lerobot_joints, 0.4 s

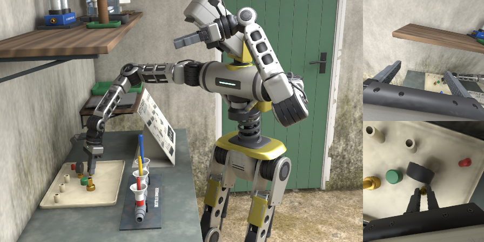R joints 88 69 -124 83 -93 44 31, 447 -475 806, 20 -5 -98, -24 -97 0, 16. L joints 89 31 -29 116 -108 85 29, 431 59 1381, 68 -68 -28, -71 -70 -5, 110. Torso joints 436. Base. Camera 1276 879 1529, -68 -66 -32, -69 73 -3
{"right_j1.pos": 88.4, "right_j2.pos": 69.3, "right_j3.pos": -124.0, "right_j4.pos": 82.7, "right_j5.pos": -93.0, "right_j6.pos": 44.3, "right_j7.pos": 30.8, "right_grip.pos": 15, "left_j1.pos": 89.4, "left_j2.pos": 30.9, "left_j3.pos": -29.2, "left_j4.pos": 115.6, "left_j5.pos": -108.3, "left_j6.pos": 84.6, "left_j7.pos": 28.6, "left_grip.pos": 100, "t1.pos": 436.1, "forward.pos": 0.0, "left.pos": 0.0, "turn_left.pos": 0.0}

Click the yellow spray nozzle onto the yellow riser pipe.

{"right_j1.pos": 95.9, "right_j2.pos": 74.5, "right_j3.pos": -121.3, "right_j4.pos": 92.7, "right_j5.pos": -96.8, "right_j6.pos": 54.1, "right_j7.pos": 32.9, "right_grip.pos": 0, "left_j1.pos": 89.3, "left_j2.pos": 30.9, "left_j3.pos": -29.2, "left_j4.pos": 115.6, "left_j5.pos": -108.3, "left_j6.pos": 84.6, "left_j7.pos": 28.6, "left_grip.pos": 100, "t1.pos": 436.2, "forward.pos": 0.1, "left.pos": 0.0, "turn_left.pos": 0.0}
